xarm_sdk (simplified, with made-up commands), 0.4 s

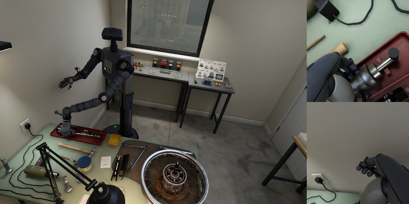R 497 -132 344, 71 41 -57, 50 -87 0, 78, tips 15 0 124, 21 93 126, 4 93 125, -12 94 122, -28 95 107. L 627 113 39, -29 -20 -94, -78 -52 35, 32, tips 15 -22 125, 21 -70 125, 5 -69 125, -12 -68 122, -27 -69 109. Base. Camera 980 1347 1157, -64 -54 -54, -69 71 11
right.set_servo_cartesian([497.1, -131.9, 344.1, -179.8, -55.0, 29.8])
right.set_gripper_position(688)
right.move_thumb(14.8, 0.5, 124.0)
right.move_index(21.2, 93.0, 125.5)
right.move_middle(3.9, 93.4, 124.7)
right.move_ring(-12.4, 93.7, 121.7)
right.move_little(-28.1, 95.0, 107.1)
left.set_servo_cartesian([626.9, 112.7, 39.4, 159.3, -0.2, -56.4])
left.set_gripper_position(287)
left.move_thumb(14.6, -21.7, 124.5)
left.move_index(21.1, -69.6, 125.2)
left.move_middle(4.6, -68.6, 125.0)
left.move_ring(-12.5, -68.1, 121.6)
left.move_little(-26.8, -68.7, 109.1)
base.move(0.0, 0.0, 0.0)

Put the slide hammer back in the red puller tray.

right.set_servo_cartesian([497.1, -131.8, 344.1, -179.8, -55.0, 29.8])
right.set_gripper_position(691)
right.move_thumb(15.0, -0.2, 124.3)
right.move_index(21.2, 92.9, 125.1)
right.move_middle(4.0, 93.5, 124.3)
right.move_ring(-12.6, 94.0, 121.2)
right.move_little(-28.1, 94.9, 107.1)
left.set_servo_cartesian([626.9, 113.1, 39.3, 159.2, -0.2, -56.4])
left.set_gripper_position(357)
left.move_thumb(14.7, -16.8, 124.7)
left.move_index(21.1, -74.0, 125.3)
left.move_middle(4.2, -73.6, 124.9)
left.move_ring(-12.5, -72.9, 121.8)
left.move_little(-26.8, -73.8, 109.1)
